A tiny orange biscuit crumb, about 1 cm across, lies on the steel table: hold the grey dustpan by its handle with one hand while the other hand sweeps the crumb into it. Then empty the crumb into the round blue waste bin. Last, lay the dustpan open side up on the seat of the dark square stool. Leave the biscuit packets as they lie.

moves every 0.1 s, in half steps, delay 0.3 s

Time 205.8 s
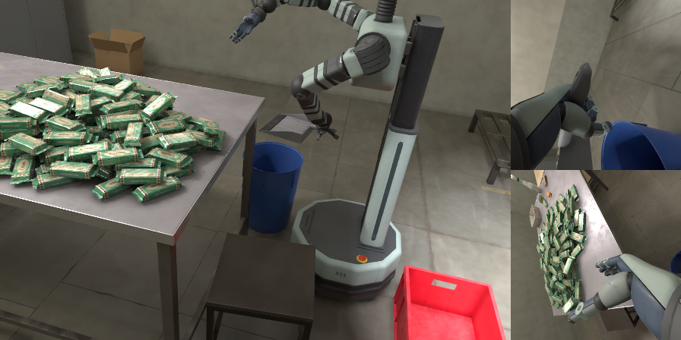C532 R492607691467500406447582519081t513489603i518589604m503590605r490591602e588585756 L595730704482593532454520414000t512481605i516475570m505473564r495477568e556643631

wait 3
R503504497 L499502498
R503516497e498522499 L499514498e500516500
R501532498e498540499 L501530498e499534498
R499544498e498548499 L501544498e502544499
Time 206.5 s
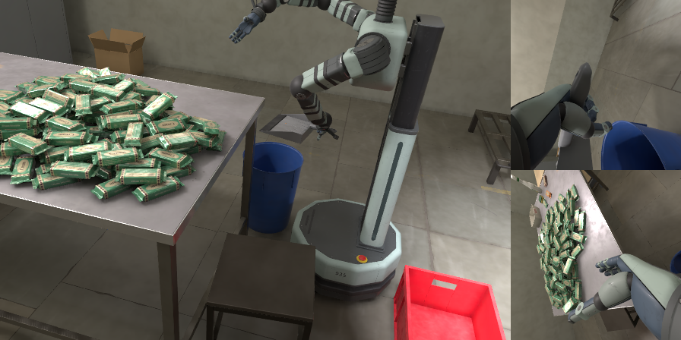C532 R492607690467500406447582519081t513489603i518589604m503590605r490591602e588585756 L595731704482593532454520414000t512481605i516475570m505473564r495477568e556643631

R501550496e498548499 L502550499e506548500
R503546495e498546499 L502546499e504546501
R503542497e498544499 L501540498e500542500
R501538498e498542499 L499536498e498538501
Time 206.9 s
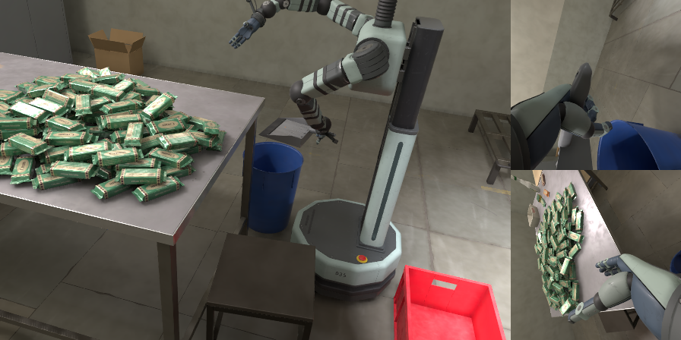C532 R492613690467500406447582519081t513489603i518589604m503590605r490591602e588592756 L595737704482593532454520414000t512481605i516475570m505473564r495477568e556649631

R501534498e498540499 L499534498e496536501
R501524498e499534498 L500524500e492530500
hold
hold
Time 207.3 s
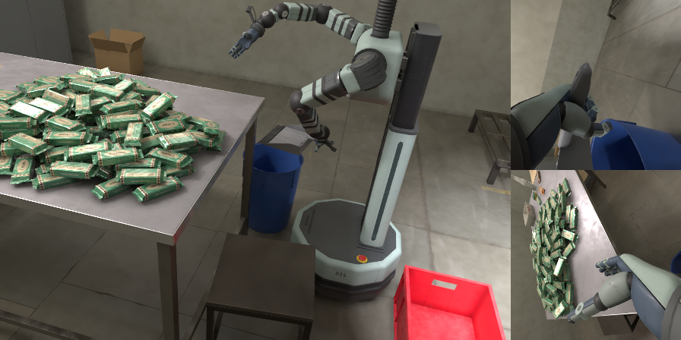C532 R492623690467500406447582519081t513489603i518589604m503590605r490591602e588602756 L595747704482593532454520414000t512481605i516475570m505473564r495477568e557659631

hold
hold
hold
L504494501500498500500
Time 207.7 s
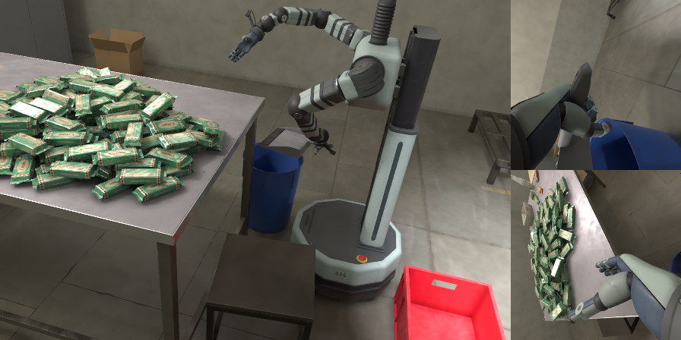C532 R492626690467499406446582519081t513489603i518589604m503590605r490591602e588606756 L595750704482593532454520414000t512481605i516475570m505473564r495477568e556663631

L507486504498496494500
L511476510497492488500
L514468515495490483500
L518460520492488475500
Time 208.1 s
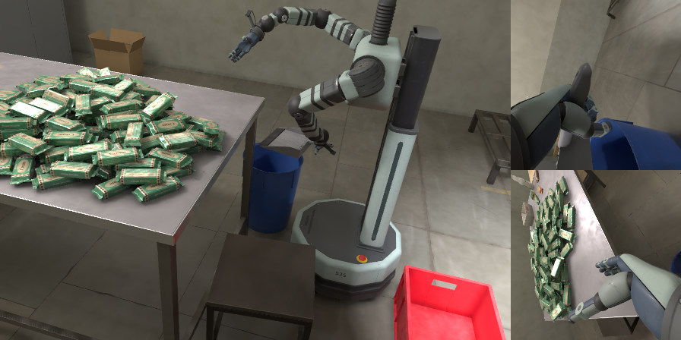C532 R492627690467500406447582519081t513489603i518589604m503590605r490591602e588606756 L595750704482593531454520413000t512481605i516475570m505473564r495477568e556663631

L520456522491486471500
L521454524491484471500
L518454522492484471500
L510454522492486471500
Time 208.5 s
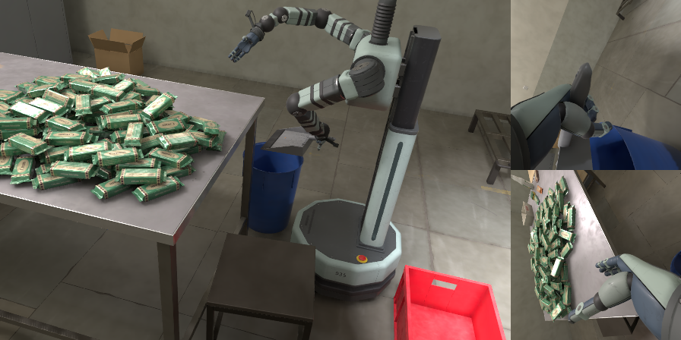C532 R492627690467500406447582519081t513489603i518589604m503590605r490591602e588606756 L598744707494596526464522410000t512481605i516475570m505473564r495477568e554660631

L499456521492486471500
L485458521494488469500
L470460518494488469500e485494483
L459462519496488468500
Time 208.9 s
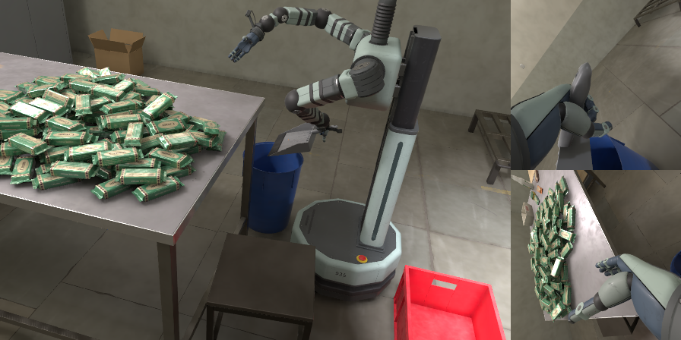C532 R492627690467500406447582519081t513489603i518589604m503590605r490591602e588606756 L603735712515597520480522405000t512481605i516475570m505473564r495477568e552658632

L457462517496490468500
L457462517496490468500
L455462518496490468500
L455462518496490468500i500499496
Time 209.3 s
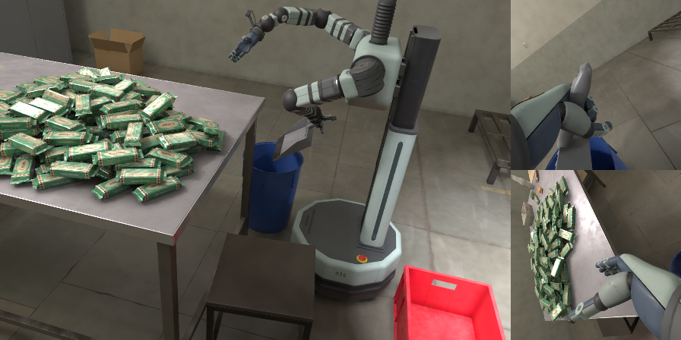C532 R492627690467500406447582519081t513489603i518589604m503590605r490591602e588606756 L598726717537591518495521402000t512481605i516475570m505473564r495477567e549656629

L457462517496490470500r501499498
L462466514497490472500i500499496r502499497
L468472510498492476500i500498496r502498497
L477480508498494484500i500498496
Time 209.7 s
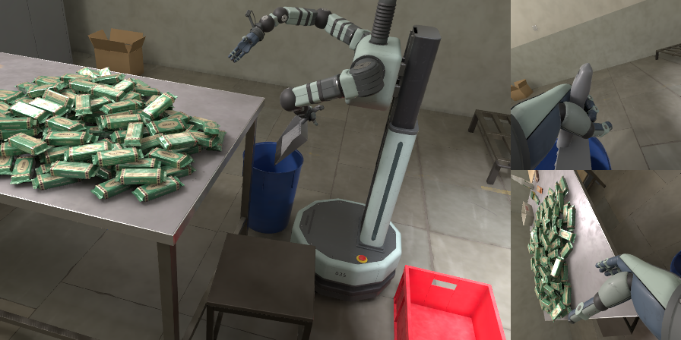C532 R492627690467500406447582519081t513489603i518589604m503590605r490591602e588606756 L589718721558580518507517402000t512481605i516475569m505473564r495477567e547654627

L487486505497496490500i500498496
hold
L499496498i500498497
Li500498497
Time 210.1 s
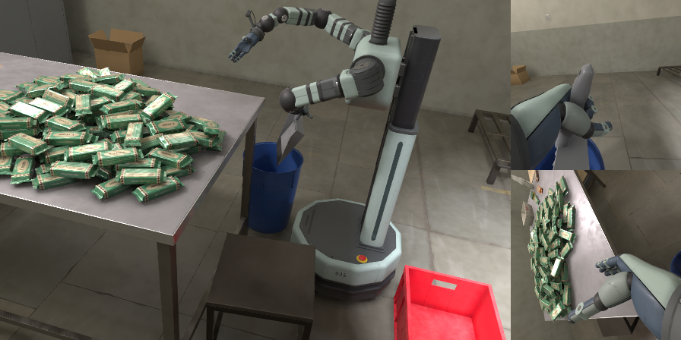C532 R492627690467500406447582519081t513489603i518589604m503590605r490591602e588606756 L582712724570568520516513402000t512481605i516473564m505473563r497476566e546654626

Li501498497
L501498496i501498497
L502498483501496502500i501498496
L502500467499492504500i500498496
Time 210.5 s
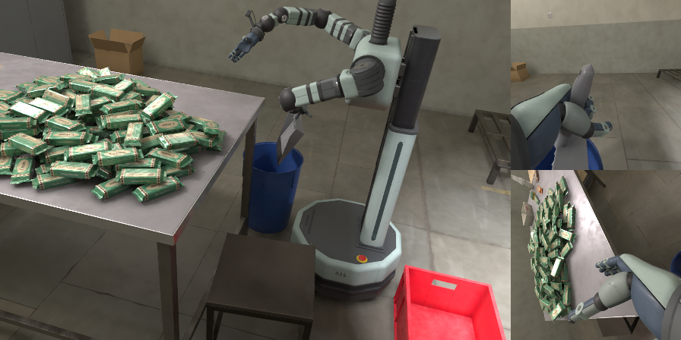C532 R492627690467500406447582519081t513489603i518589604m503590605r490591602e588606756 L581711725572567520517512402000t512481605i516471560m505473563r497476566e546654626

L501502440500484506500e479514433
L499504416498478507500e477518403
L501506399498476509500
L501506392498474509500
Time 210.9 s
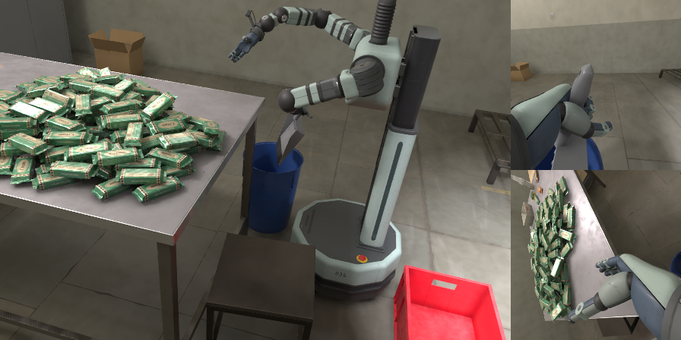C532 R492627690467500406447582519081t513489603i518589604m503590605r490591602e588606756 L581711721571567522520512403000t512481605i517469559m505473563r497475565e545654622

L502508390496472509500
L502508390496472509500e515512384
L503508392497474511500e528514385
L499510393497474511500
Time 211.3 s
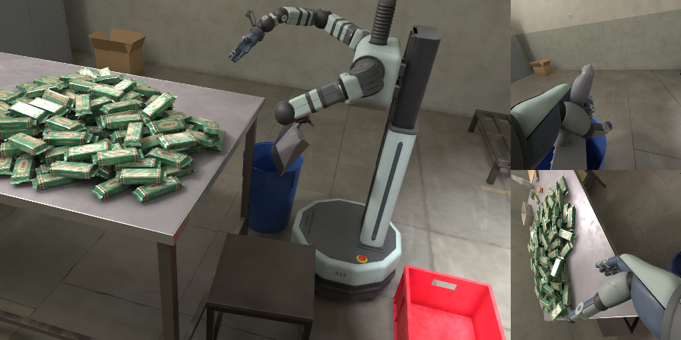C532 R492627690467500406447582519081t513489603i518589604m503590605r490591602e588606756 L581713701562571534536512408000t512481605i517469559m505473563r497475565e541657599

L490516397493474512500
L481522404489476515500
L470530409484478519500
L463536413481478522500e537492437
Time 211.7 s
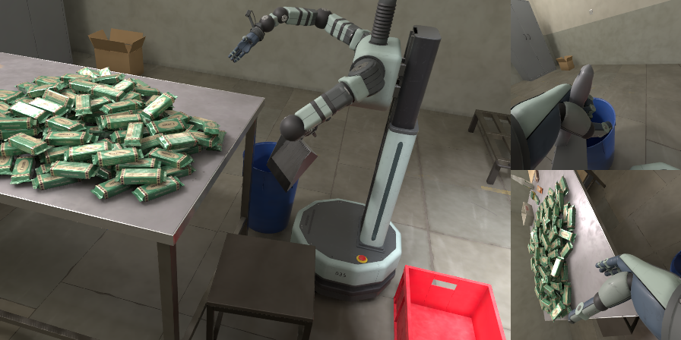C532 R492627690467500406447582519081t513489603i518589604m503590605r490591602e588606756 L580715678548576544554513417000t512481605i517469559m505473563r497475565e546660574

L459536415479478522500r501499498e537494445
L459538415479478522500e533492452
L458538416479480522500r501498497e531494461
L458538416479480522500
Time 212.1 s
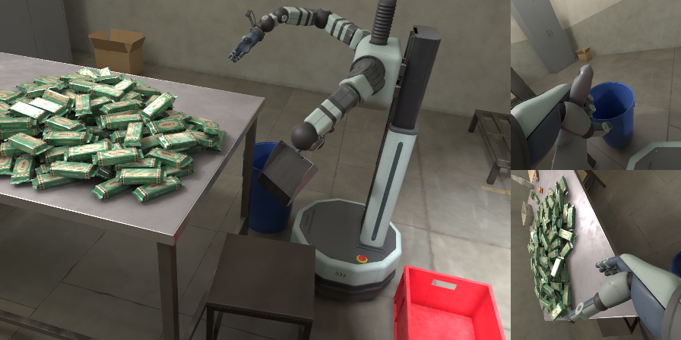C532 R492627690467500406447582519081t513489603i518589604m503590605r490591602e588606756 L573722658531585543567513426000t512481605i517469559m505473563r497475565e554658558

L458538416479478522500
L458538416479478522500
L458538416479478524500
L459540415477478523500e525512492
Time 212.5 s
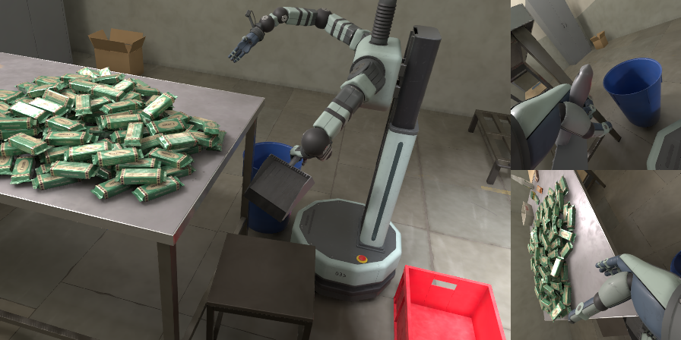C532 R492627690467500406447582519081t513489603i518589604m503590605r490591602e588606756 L563731640511594533576514436000t512481605i517469559m505472563r497474565e561656548

L460538417478478520500e523514494
L460534417480478520500e517512495
L464532416483478515500e513506495
L468530415486478510500e511500493
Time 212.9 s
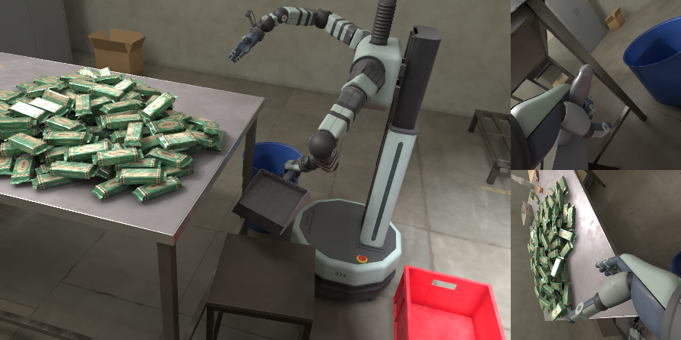C532 R492627690467500406447582519081t513489603i518589604m503590605r490591602e588606756 L552740621491598519583518447000t512481605i517469559m505472563r497474565e566658545

L470528415487478507500e510498491
L470526415487478507500e508498492
L470524415487478507500r500499497e507498494
L472526414489478505500e507498496
